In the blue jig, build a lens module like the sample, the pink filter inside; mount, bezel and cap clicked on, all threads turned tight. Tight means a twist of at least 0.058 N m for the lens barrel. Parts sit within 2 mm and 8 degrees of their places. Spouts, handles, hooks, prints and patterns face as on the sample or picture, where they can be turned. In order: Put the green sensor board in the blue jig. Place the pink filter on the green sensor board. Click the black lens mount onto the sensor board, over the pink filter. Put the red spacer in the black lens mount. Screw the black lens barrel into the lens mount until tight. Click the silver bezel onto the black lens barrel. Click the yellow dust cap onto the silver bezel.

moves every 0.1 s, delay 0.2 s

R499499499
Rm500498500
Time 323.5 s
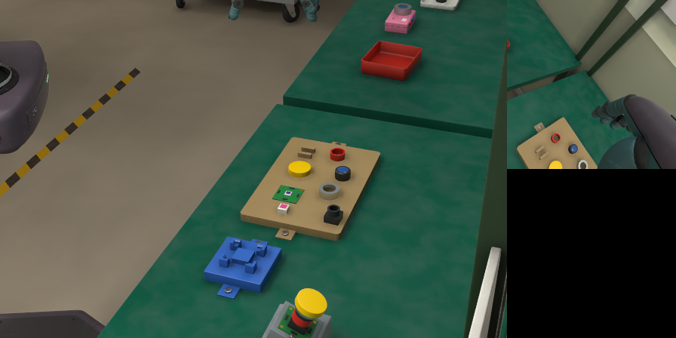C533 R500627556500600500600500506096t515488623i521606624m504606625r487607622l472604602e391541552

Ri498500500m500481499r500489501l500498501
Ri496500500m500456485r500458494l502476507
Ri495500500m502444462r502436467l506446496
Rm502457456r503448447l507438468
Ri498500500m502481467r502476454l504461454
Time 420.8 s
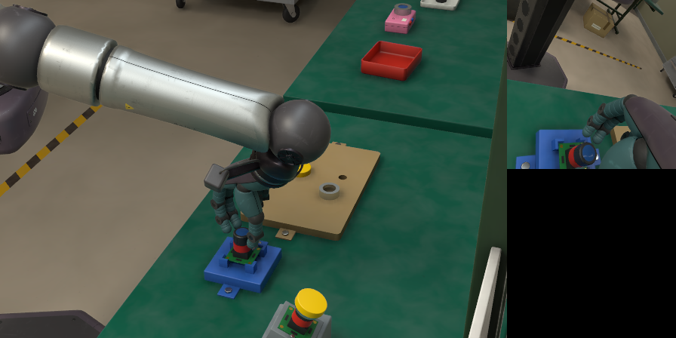C533 R488679485501600500435501576036t515521624i524572625m506572625r490540566l478539559e424606482

R499499501499490501500
hold
hold
hold
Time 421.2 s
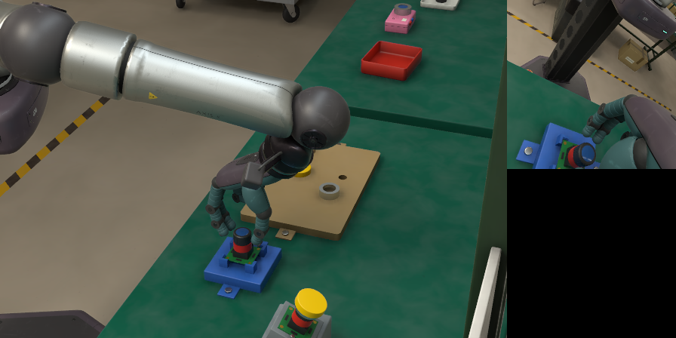C533 R488679485500600500417500556036t515521624i524572625m506572625r490540566l478539559e429607485

Rt500505500i500497500m500495500
hold
Ri500497500
Rt500504500i500497500m500495500
Ri500497500m500495500
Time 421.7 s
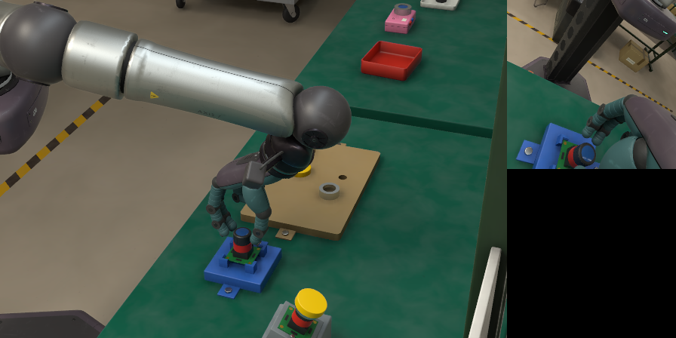C533 R488679485500600500417500556030t515525624i524570625m506569625r490540566l478539559e429607485

Rt499504500i500497500m500495500
Rt499498500i500497500m500495500
Ri500497501m501500500
Rt500498500i500497501m500501500
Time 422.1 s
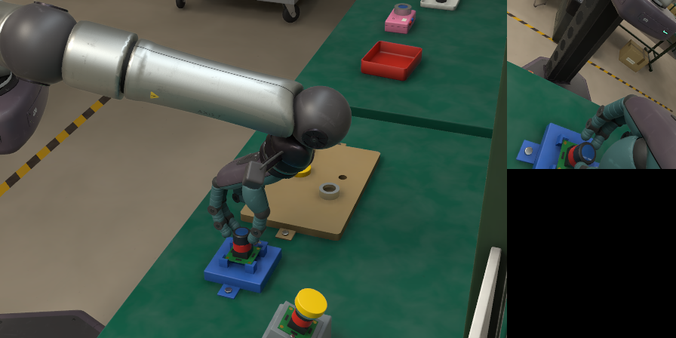C533 R488679485500600500417500556023t515528624i524566625m506564625r490540566l478539559e429607485

Ri500496500
Ri500494500
Ri500494500
Rt500503500i499499500m500499500
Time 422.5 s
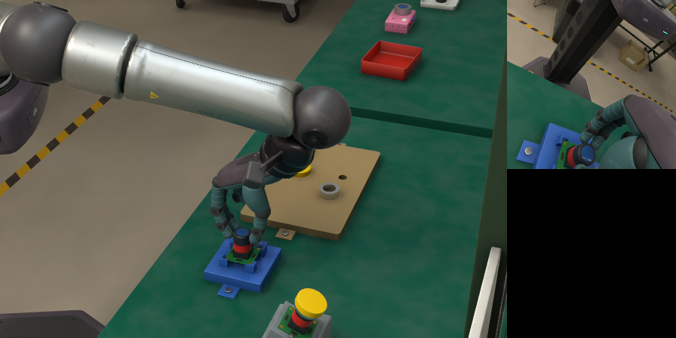C533 R488679485500600500417500556023t515525624i524563626m506564625r490540566l478539559e429607485

Rt501508499i499498499m500496499r500500499
Rt501510498i499497498m500496498r500500497l501500497
Rt501509498i499494498m500495498
R499500501t501510498i499493498r500500497
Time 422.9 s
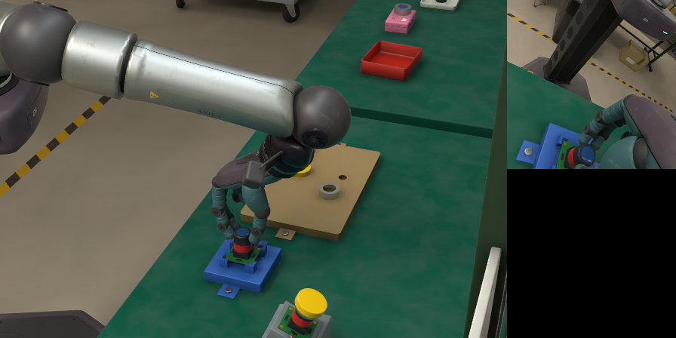C533 R488679485500600500417500556021t515526625i524561626m506563625r490540565l478539559e429607485

R498502501t501512497i499492497m500494498r500500497l501501498
R498504501500503499500t501513497l501501498
R499503501500510500500i498492497r500500497l500500498
R499503501500522500500t501516496i498492498m499494498r500501497l500500498
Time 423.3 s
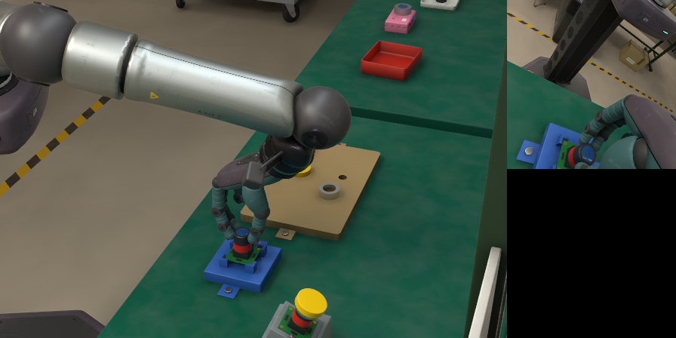C533 R488679485500600500417500556018t515528624i524561626m506562625r490540562l479540556e429607485

R499503501500539500500t502517495i498491498m499493498l500500498
R499503501501553499500t502518495r500501498l500501498
R499503501501561499500i498491497r500501498l500501498
R499502501501564500500e449489476
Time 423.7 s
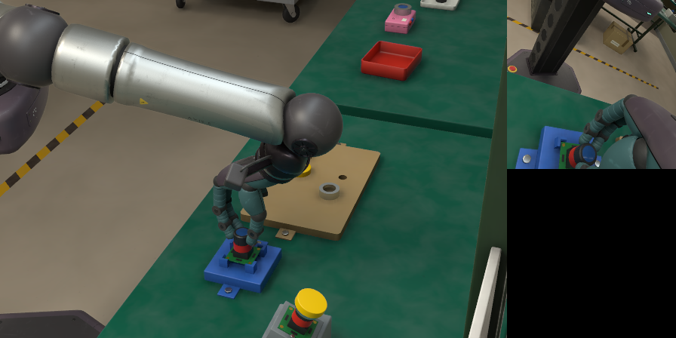C533 R488679485500600499434501575018t514528624i524560625m506561625r490541558l479540553e426607483

R499502501501564500500
R499502501501564500500t503518495m500493497r499501499l500501499
R499502500501564499500
R498502500500564499500
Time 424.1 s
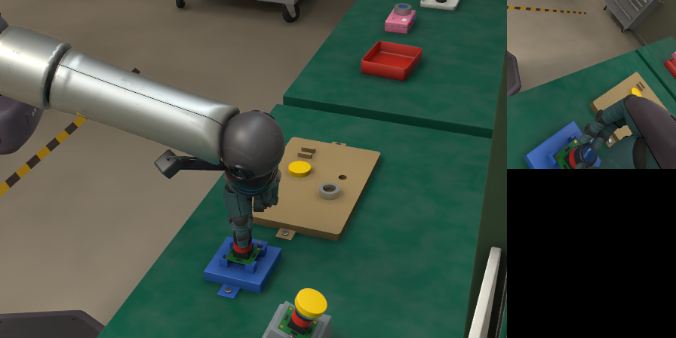C533 R488679485500600499504501600017t514528624i524560625m506561625r490541557l478541551e409602476

R498502500500564499500
R498503501500564500500
R498503501501564500500
R497503501500561500500
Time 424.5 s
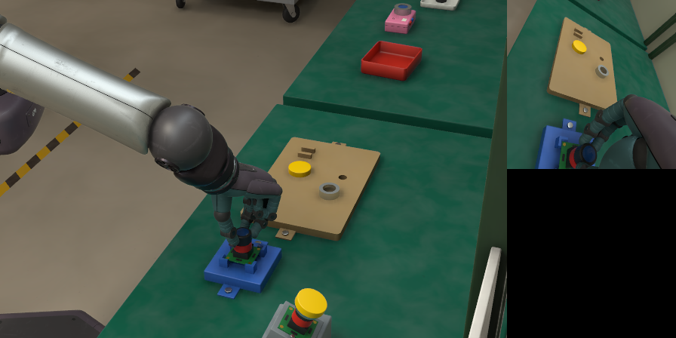C533 R488679485500600499574501567017t514528624i524560625m506561625r490542556l478542551e393588477

R497503501500552499500
R496503501500544499500
R496503501500539500500
R497503501500535500500
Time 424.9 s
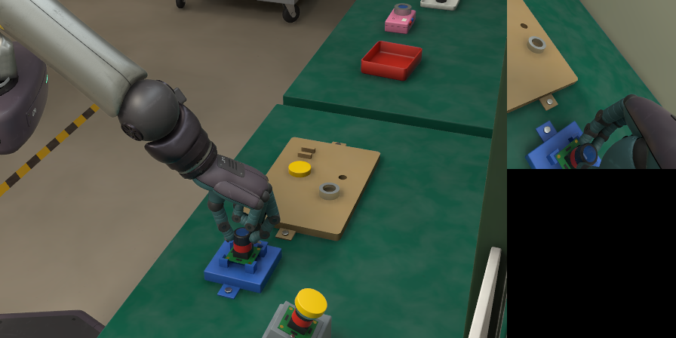C533 R489679485499600500600501500017t513529624i524560625m506562625r490542556l478542551e398567494

R497503501499532501500
R497503501500530501500
R497503501500530501500
R496503501500530500500
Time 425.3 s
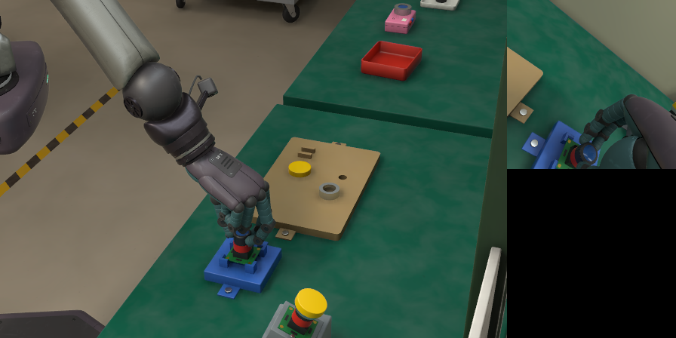C533 R489679485500600500590500456017t514529624i524561626m506562625r490542556l478542551e414557516

R496503501499529501500
R497503502499529501500
R497503502500530501500t503516495i498488496m500491497r500501500e539530579
R497503502500533501500
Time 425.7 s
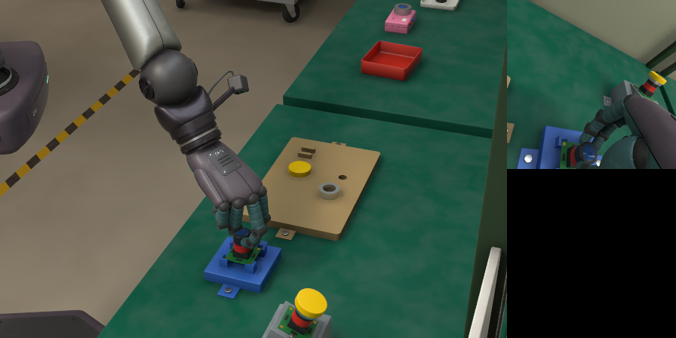C533 R488679485501600501568500427017t515530624i524561626m506562625r490542556l478542551e430558541

R497504501500541501500e538560586
R498503501500550501500e537579585
R498502502499558501500e533586566
R499502502499562501500
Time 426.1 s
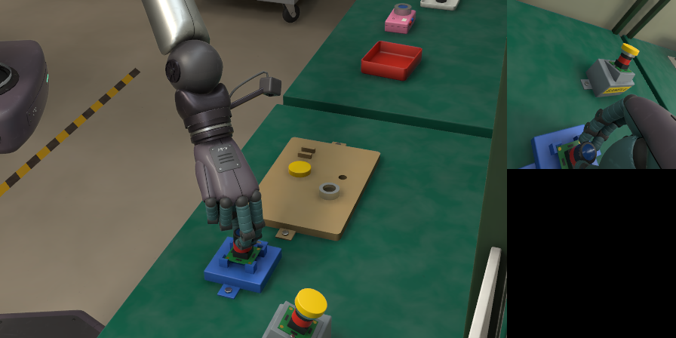C533 R488679485500600501533501406017t516529624i525561626m507562625r490543556l478542551e444571569

R498502502499563501500
R498502502500564500500
R498502502500564500500t501516495
R499502502501564500500
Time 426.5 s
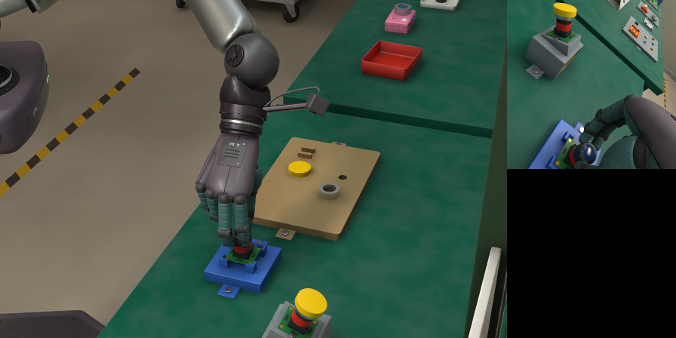C533 R488679485501600500461500408017t516529624i524561626m507562625r490543556l478542551e456598584

R499503501501564501500
R499503501502564500500
R499502502502564500500
R499502502502562500500t504517495i498491497e505510441
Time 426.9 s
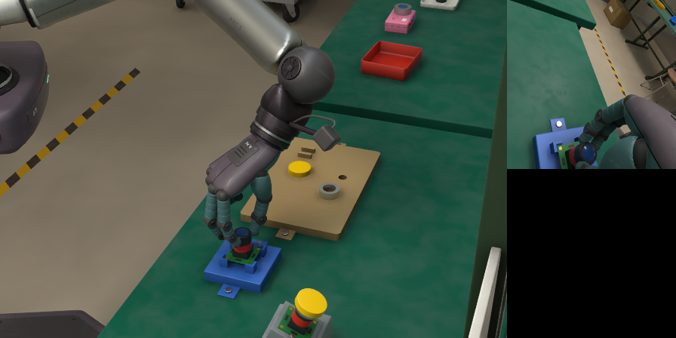C533 R488679485501600499407500463017t514529624i524560626m507562625r490543556l478542551e463609569

R499502502502550500500
R499502502502535500500
R499502503501519500500
Rt508517495
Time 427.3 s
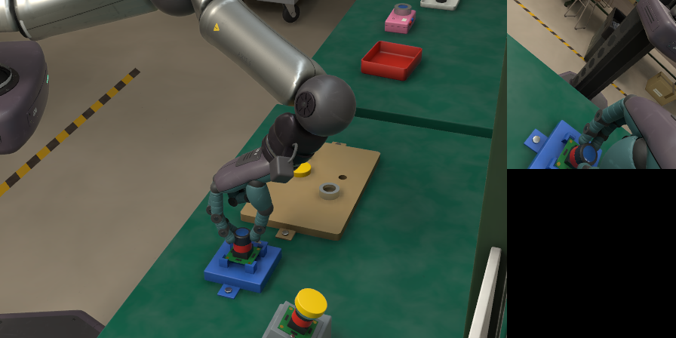C533 R488679484500600499407500536017t512529624i524559625m507562625r490543556l478542551e465612549

hold
hold
R499501502t506514497i498494498m499493498
R499500501t502505499i499498499m500498499
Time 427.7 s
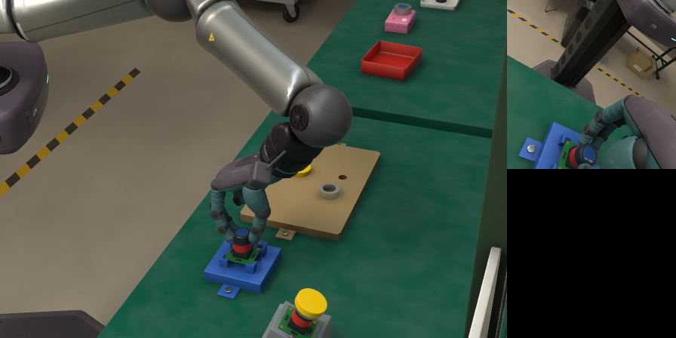C533 R488679485500600499414500550017t512528624i524559625m507562625r490543556l478542551e465612545

Rt500499500i500501500m500501500
Rt500497500i500503500m500503500
R500499502t500495500i500505500m500505500
R500498501500499500500t503492500i500513500m500510500r500498504l500498504
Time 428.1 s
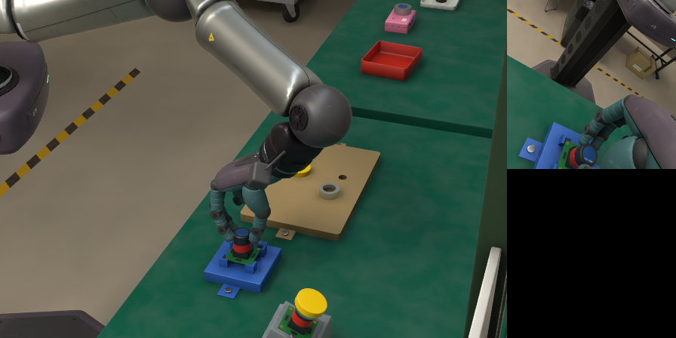C533 R488679484500600499414500551019t511527624i524559625m507563625r490543556l478542551e465612545

R500498501500492500500t503494500i499512500m500508500r500499503l500499503
R500498501500482500500t503498500i499508500r500498507l501498506
R499498501500466500500t502501500i499502500m500501500
R499498500500450500500i500499500r500500504l500500503
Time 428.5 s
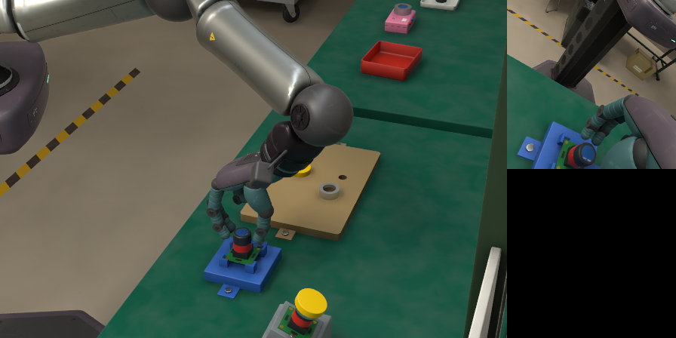C533 R488679485500600500412500548036t513520624i524571625m507571625r490541559l478541553e465612545

R499499501500440500500r500500502l500500502e495495558
R499499501500437500500r500500502l500500502
R499499500499436500500
R499498500499438500500r500500502e481483557
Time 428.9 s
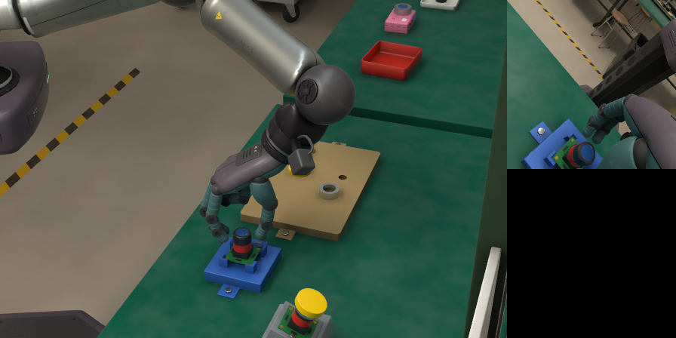C533 R488679485501600500400501496036t515521624i524572625m507572625r490541564l478540557e465610559

R499498500499450501500
R499499500498465501500l501499501
R499500499499481500500
hold
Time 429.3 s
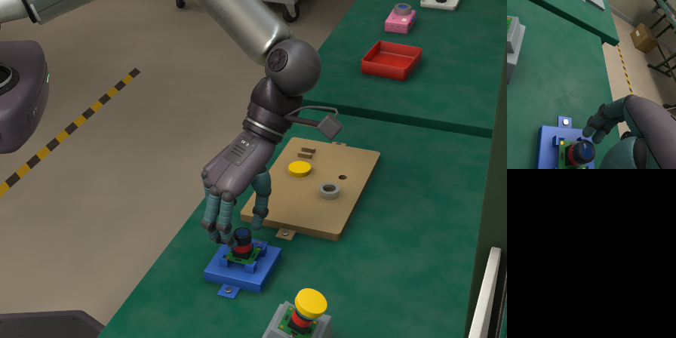C533 R488679485500600501429501429036t515521624i524572625m507572625r490541566l478540559e460605579

hold
hold
hold
hold
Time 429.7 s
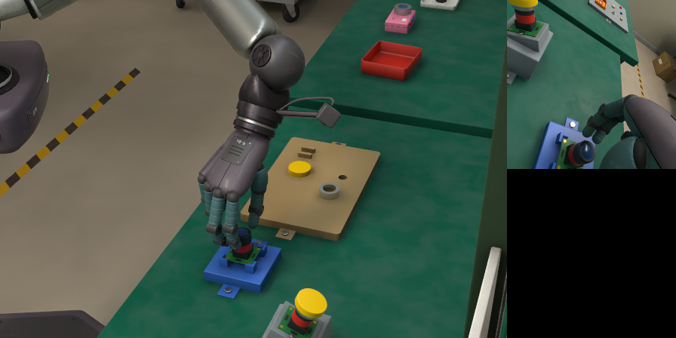C533 R488679485500600500442500418036t515521624i524572625m507572625r490541566l479539560e458602582

hold
R499500499
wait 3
Rt500504500i500496500m500495500
hold
Ri500496500m500495500
Rt500503500i500496500m500495500
Rt500503500i500496500m500495500
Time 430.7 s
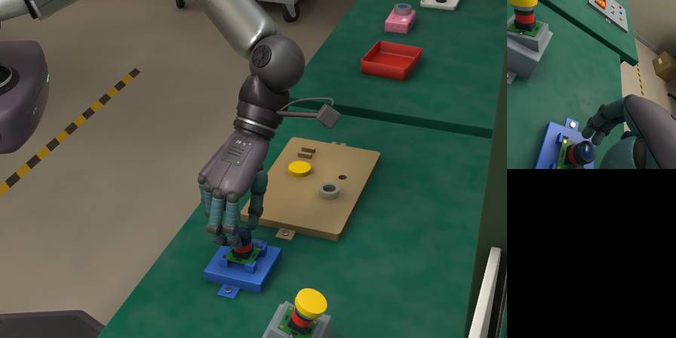C533 R488679485500600500442500419030t515524624i524569625m507569625r490541566l479539560e458603582

Rt500503500i500496500m500495500
Rt500503500i500495500m500495500
Rt500503500m500498500
Rt500501500i500499500
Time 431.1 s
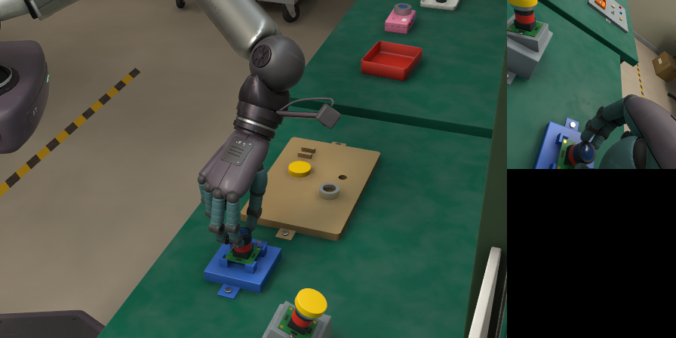C533 R488679485500600500442500419022t515527624i524565625m507564625r490541566l479539560e458603582

Rt501508498i499497499m499496498r500500498l500501498
Rt501514496i499494498m499493497r500500497l501500497
Rt501516495i499493497m499492496
R499501500t501516495i499491497m500491496r500500497l501500497
R498502500m500491497r500500497
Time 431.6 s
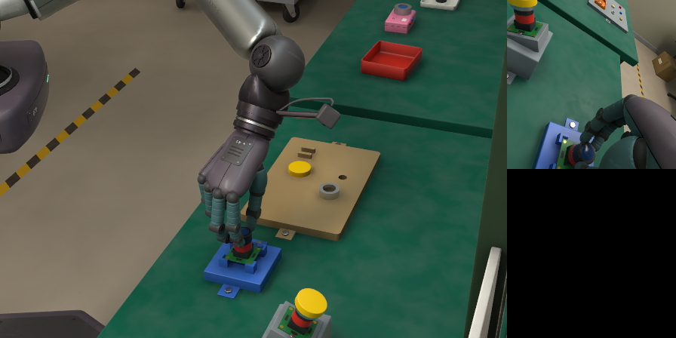C533 R488679485500600500442500419019t515529624i524563625m506562625r490541565l479539558e458603582

R498503500500503500500l500500497
R498503500500509500500t501515496r500500497l500500498
R499502500500521500500
R499502500500534500500r500501497l500501498
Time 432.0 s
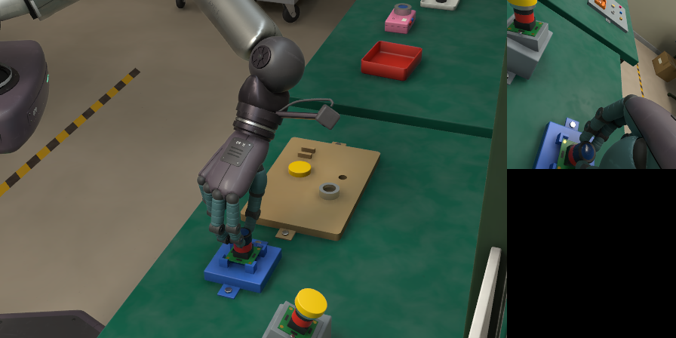C533 R488679485500600500441500419017t515530623i524563625m506561625r490540561l479539555e458603582

R499503500500544500500
R498503500501549500500
R498502500501545500500t507515496m499490496r500501498l500501499
R498502501501535500500
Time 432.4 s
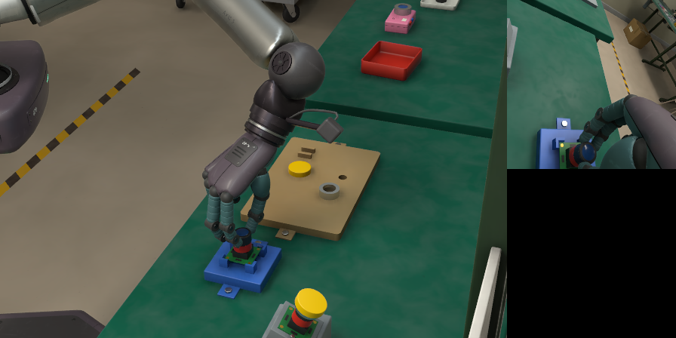C533 R488679485500600499417500445017t511530623i525561625m507562625r490541558l479540553e462608575

R498502501501522500500t510516496i498494498l500501499
Rr499501499l500501499
hold
Rt511516496
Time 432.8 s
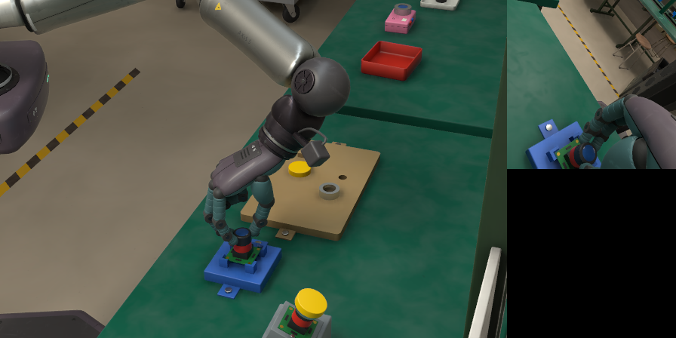C533 R488679485500600499401500486016t510530623i525561625m506562625r490542557l478541552e465610562

hold
Rt512516496
Rt506508498i499497499m500495498
R499501500t499500500i500499500m500500501
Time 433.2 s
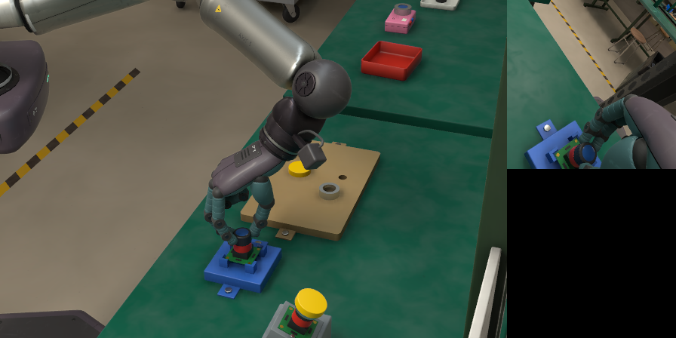C533 R488679485500600500401500489017t511530623i525561625m506561625r490542556l478542551e465610561

R499500500t499498500i500502500m500502500
Rt500496500i500504500m500504500
Rt502490500i500512500m500513499r500499502l500499501
Rt504488500i500515500m500513499r501497503l500500503
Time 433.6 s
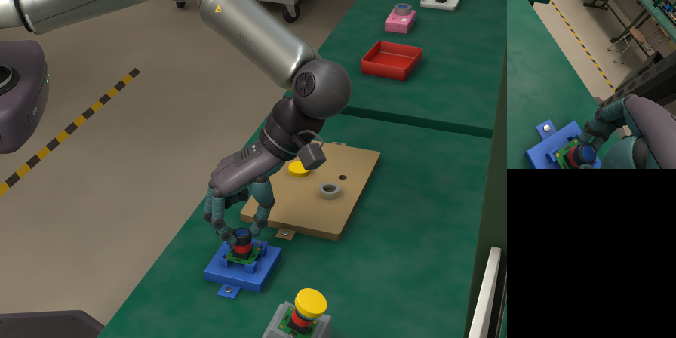C533 R488679485500600500401500490019t510528624i525561625m506562626r490542556l478542551e465610561

R499495499t504493501i499510501m500509500r500498506l501498504e501504500
R499488499r500499504l501498506e500499500
R500485501500497500500r500500503
R501486503500490500500t501501500r500500502l500499504
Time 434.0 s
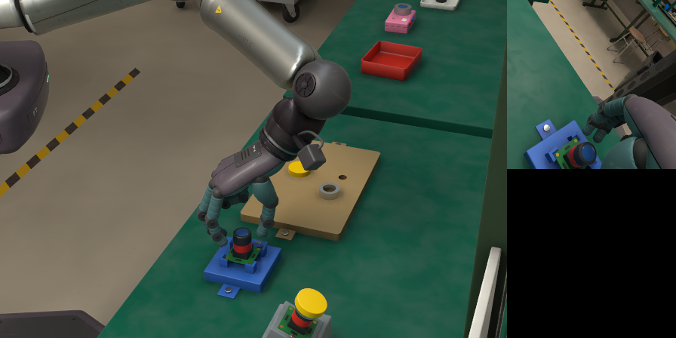C533 R488679485500600500401500490043t513517624i525576625m506575625r490540559l478541554e465611561

R502491505500484500500r500500502
R505494508500480500500r500500502
R507497512500479500500r500500502
R509498515499479500500r500500502
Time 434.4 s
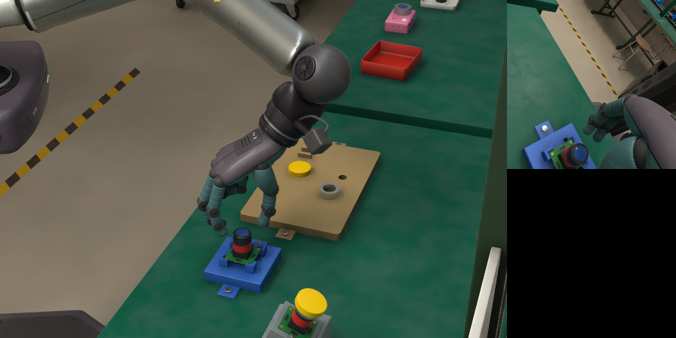C533 R489675485500600500402500480043t515518624i524576626m506575625r490540563l478539559e464608564

R512500517499479500500
R514500519500478500500
R515501521500478500500
R516501522500478500500e491500526
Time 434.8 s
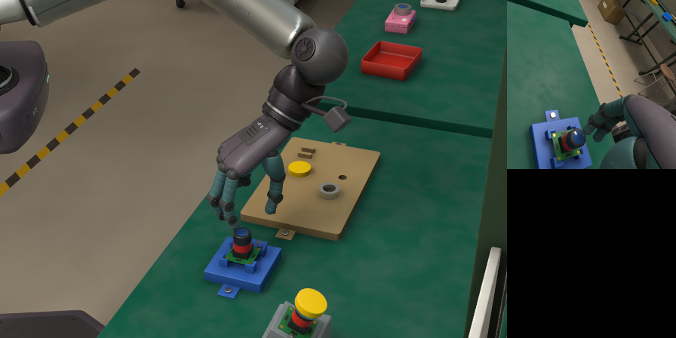C533 R492674490500600500411500455043t515518624i524576626m506575625r490540565l478539559e462606574

R516502523500479500500
R517503523500479500500
R517503523500479500500
R516503523500479500500
